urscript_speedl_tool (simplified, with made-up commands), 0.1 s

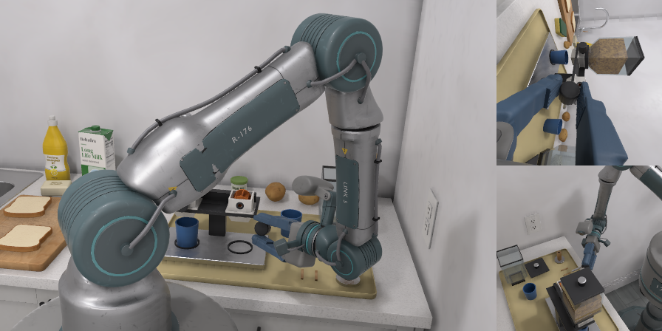R 47 506 999, -66 13 74, 14 -95 29, 30. Camera 670, 1 35 94, 100 -3 0

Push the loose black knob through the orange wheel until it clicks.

speedl(in_tool([0.098, 0.001, 0.137, -0.21, 0.55, -0.79]), a=5)
rq_move(255)
